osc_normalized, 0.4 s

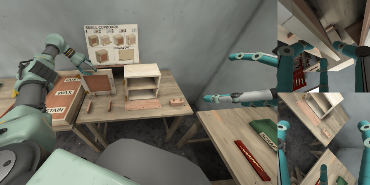R 373 -149 482, 58 46 -67, 70 -70 12, 142, tips 0 -82 147, 71 41 147, -71 41 147. L 578 544 266, 29 -46 -84, 91 41 9, 44, tips 0 30 146, 26 -15 147, -26 -15 147. Base. Head 19 45. Camera 103 27 662, 66 23 -71, 32 -95 0

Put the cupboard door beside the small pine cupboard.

[0.000, 0.000, 0.000, 0.000, 0.000, 0.000, -1.00, 0.000, 0.000, 0.000, 0.000, 0.000, 0.000, 0.000, 0.000, 0.000, 0.002, 0.000, -0.032, 0.000, 0.000, 0.000, 0.38, 0.000, 0.000, 0.000, 0.000, 0.000, 0.000, 0.000, 0.000, 0.000, 0.000, 0.000, 0.000, 0.000, 0.000]
